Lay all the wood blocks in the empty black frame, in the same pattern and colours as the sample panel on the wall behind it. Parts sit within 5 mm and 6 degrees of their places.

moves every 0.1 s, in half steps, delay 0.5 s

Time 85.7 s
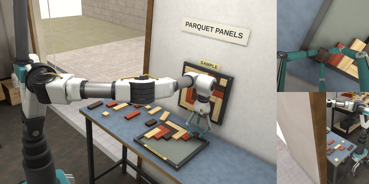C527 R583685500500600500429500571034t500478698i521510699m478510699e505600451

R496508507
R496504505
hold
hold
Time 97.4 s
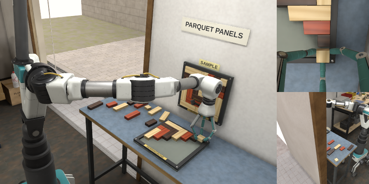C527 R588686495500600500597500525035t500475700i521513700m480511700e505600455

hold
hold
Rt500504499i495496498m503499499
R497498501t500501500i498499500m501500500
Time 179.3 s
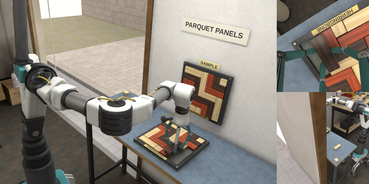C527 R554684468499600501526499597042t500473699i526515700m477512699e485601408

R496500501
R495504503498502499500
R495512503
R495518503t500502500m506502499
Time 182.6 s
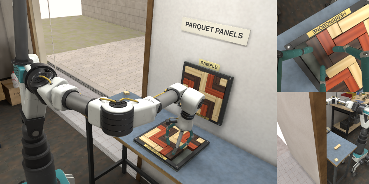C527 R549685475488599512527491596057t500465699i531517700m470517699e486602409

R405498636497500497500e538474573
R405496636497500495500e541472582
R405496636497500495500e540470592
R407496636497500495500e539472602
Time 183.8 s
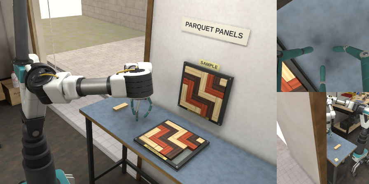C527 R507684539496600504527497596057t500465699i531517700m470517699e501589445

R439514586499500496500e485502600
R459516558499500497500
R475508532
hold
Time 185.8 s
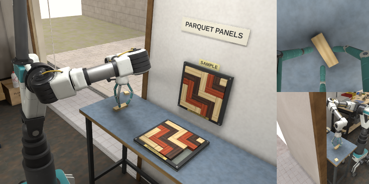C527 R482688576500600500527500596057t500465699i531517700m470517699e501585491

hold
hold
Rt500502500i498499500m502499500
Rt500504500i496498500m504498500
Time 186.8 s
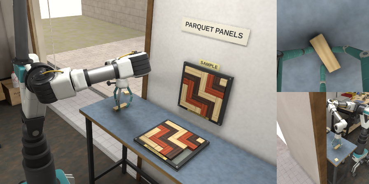C527 R482693576500600500526500597052t500467699i528516699m472516699e501589492

R497494501t500504499i493496498m506498499
R497474501i493495498
R499452497
R509440484t500503500e498468472
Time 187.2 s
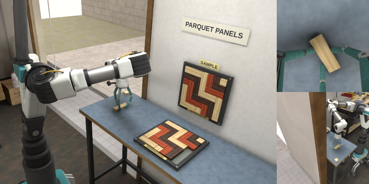C527 R482693576500600500526500597046t500471699i526515699m475514699e501589492

R527442462i493496499m504501500e501466450
R555460427
R579478395m505501499
R595494373
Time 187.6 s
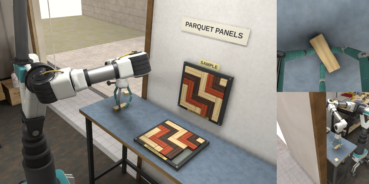C527 R482692576500600500526500597043t500473699i526515699m477512699e501588491

R601498366m504498498e507516359
R601498366e496516360
R599496366e489518369
R601496366e482522371
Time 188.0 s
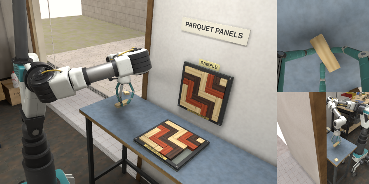C527 R488683569500600500526500597043t500473699i526515700m477513699e502583479

R601496366e477526380
R602496364e473530387
R602498364e469530394
R602498364m504501500e468528408
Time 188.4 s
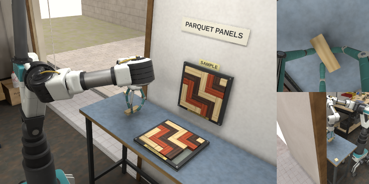C527 R505683546500600501526499597042t500473699i526515700m478511698e503586454

R601498366
R601498366
R601498366
R602496364e477524453
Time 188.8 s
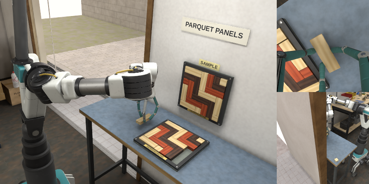C527 R523683524499600501526499597042t500473699i526515700m478511698e498591434

R601496366e482516465
R594498375e488512477
R584502388e493510487
R563508415e499508496
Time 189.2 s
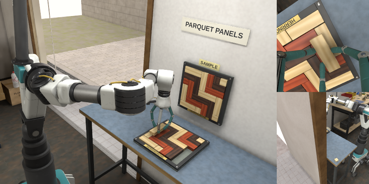C527 R540683501499600501526499597042t500473699i526515700m478511699e493596421

R541510442
R520508469
R508502488
hold
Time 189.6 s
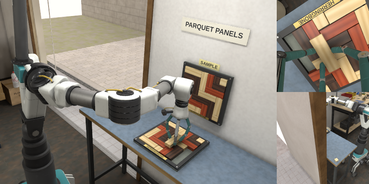C527 R556683481499600501526499597042t500473699i526515700m478511699e491597416

R497496501499500497500
hold
hold
hold
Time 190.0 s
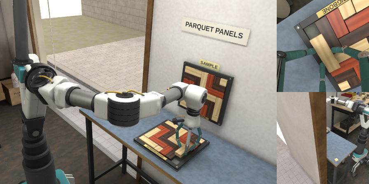C527 R565685469499600501526500597042t500474699i526515700m478511699e490599415

hold
hold
R496496501
hold
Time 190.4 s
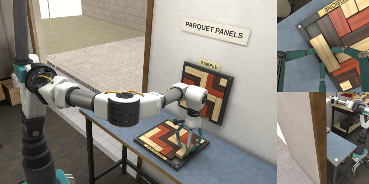C527 R565685469500600500526500597042t500474699i526515700m478511699e490599415

hold
R498500499505500506500i493495498m505501499
R501504498508500509500
R501508496511500512500
R503510497512500510500i492497498m503499499
R503510499512500510500
R504512501510500507500
hold
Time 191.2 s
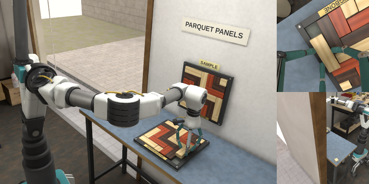C527 R565685469500600500526500597042t500474699i527515700m478512699e490599415

hold
Ri494495498m505500499
hold
hold
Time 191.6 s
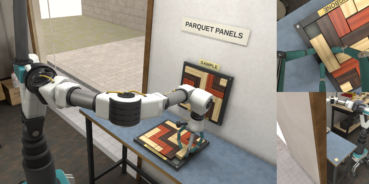C527 R566688469493599508526495596042t500474699i526515700m477511698e492600418

R496498501t500501500i496498500m502500500
R496500499499498502500t500501500i499500500m499500500
Rt500499500i500501500
R497498501t500498500i501501500m498501500
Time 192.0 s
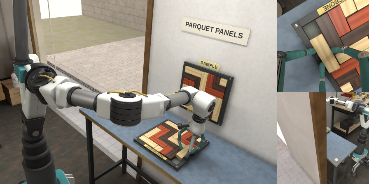C527 R566689469491599510526493596041t500473699i526515700m478511698e492600418

R497494501t500497500i502501500m498502500
R497490501t500497500i502501500m497502500
R496484501t500496500m496503501
R495478503m497503501
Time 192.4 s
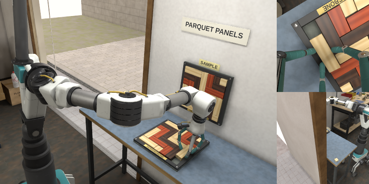C527 R566689469491599509526493596043t500473699i527515700m477511699e492600419

R486472519499502497500t500498500i500500499
R476472543499504497500m499502500
R457478583499506497500e505488510
R440486617499508497500m499501500e512484523
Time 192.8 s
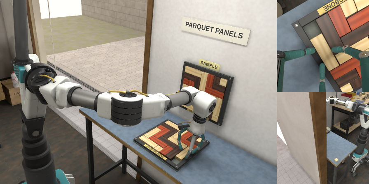C527 R566689469490599509525493597049t500470699i529517700m474513699e492600419

R426494640499508497500e518484535
R421496649499508496500e522482545
R420498653501508496500e524480556
R420496653501508496500e526478563
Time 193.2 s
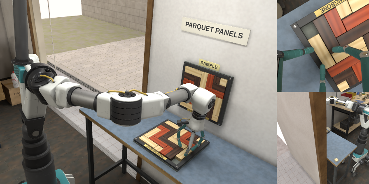C527 R564685473491599509527494596053t500467699i529517699m472516699e492599419

R419496651501508496500e531480573
R419496651501508496500e530478583
R421498651501508498500e529480593
R421498651501508498500e528480603
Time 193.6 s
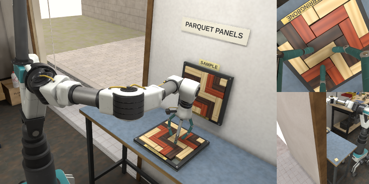C527 R553684496494599508531494595053t500467699i529517699m471516699e495595425

R421498651501508496500e523482608
R421498651501508496500e518482617
R420496653501508496500
R420496653501508496500
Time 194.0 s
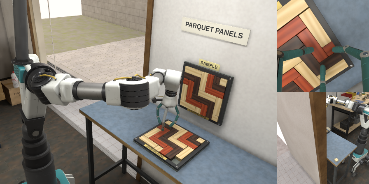C527 R540684522497600508535493593053t500467699i529517699m471516699e500590439

R420498653501508496500e500492632
R421498651501508496500e491494640
R421498651501508496500e483496641
R421496651501508496500e474500643
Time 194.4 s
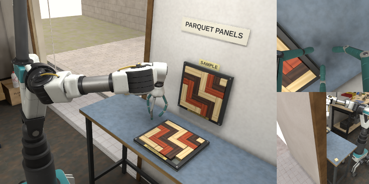C527 R527684547499600508539493592053t500467699i529517699m471516699e503587459

R421498651501510496500e466508642
R421498651501508496500e457516642
R421498651502508494500e446518644
R421500649502508494500e436524641
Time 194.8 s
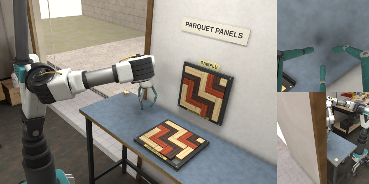C527 R516684570501600508543492590053t500467699i529517699m471516699e503585477

R426504640502508494500e432530629
R431510625501508496500e430534616
R447516594501508496500e440532590
R465518564
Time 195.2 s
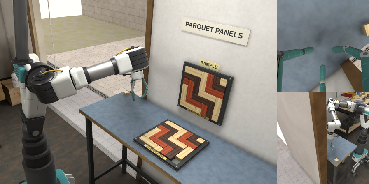C527 R502684599504600508548492587053t500467699i529517699m471516699e495586508

R481512534
hold
hold
hold
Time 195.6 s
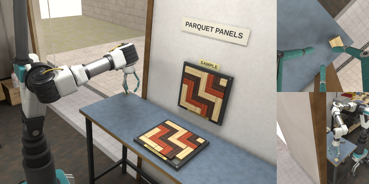C527 R492685619506600507551490585053t500467699i529517699m471516699e486590524

hold
hold
hold
R498498499
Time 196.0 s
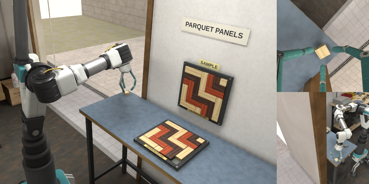C527 R487688628508599507553490584053t500467699i529517699m471516699e481593532

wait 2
R498516499t500501500i499500500m502499500
R496530499t500505499i494497499m506497499
R496536501t500501500i499499500m501500500
R497528501t500502500i498498500m503498500
R497514501500500500500t500498501i501501501m498501501
hold
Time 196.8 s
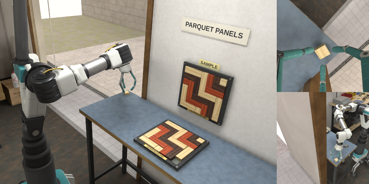C527 R487688628508599508553489584053t500467699i529517699m471516699e481593532

hold
hold
Rt500503500i498498500m503498500
Rt500505500i493496500m505497500
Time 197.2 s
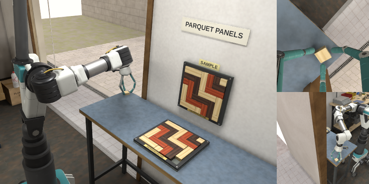C527 R487693628508599508553490584047t500470699i526515699m475514699e481596533

Rt500505500i496497500m505497500
Rt500505500i496498500m505497500
Rt500501500i499500500m501499500
Rt500505499i495497499m506496498
R498494499t500505498i494497498m507495497
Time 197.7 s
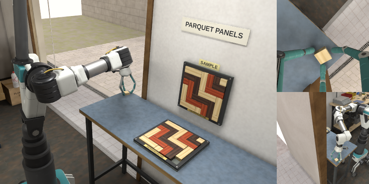C527 R487694628507599508553490584043t500471700i524514699m476514700e481597533

R498474499t500506498i494496498
R497452497t500505499i496498499m506496498e497472495
R501440477500492500500
R507442452500484500500
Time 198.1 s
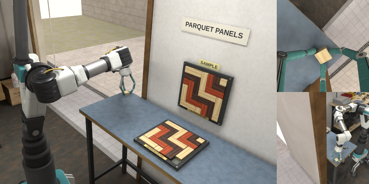C527 R487694628507599508553490584037t500474700i521512699m478513700e481597533

R527462416500472500500m505495499
R546478387500464500500e570476392
R555492364498458499500e572480372
R558496355498456499500e568486358
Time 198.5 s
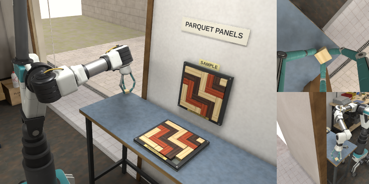C527 R487688627507599508552489585036t500475699i520512699m479513699e481593531

R556498350498454499500e560494357
R553498351499454502500e551500352
R553498351499454502500e540504353
R553498351497454501500i495497499m506494498e530506352
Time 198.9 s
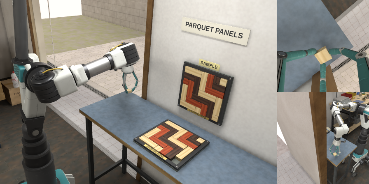C527 R494683610506599509536489593036t500475699i520512699m479513700e492587514

R553498351498454499500t500505499e519506353
R553498351498454499500m507494498e510512354
R553496351498454499500e502516356
R553498351498456499500e495518358
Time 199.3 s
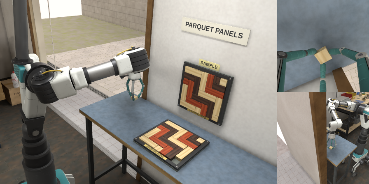C527 R504684585503599511510489599036t500475699i520512699m479513700e501585489

R553498351498456499500e486522364
R555498352498454499500e478526369
R555498352498454499500e468530375
R553498351500454500500e467532380
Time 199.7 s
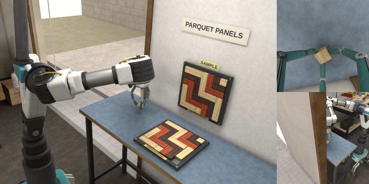C527 R513683560501599511483489598036t500474699i519512699m478512700e504587463

R553498351500454500500e462532389
R553498351498454499500e459530399
R553496353498454499500
R555496354498454499500
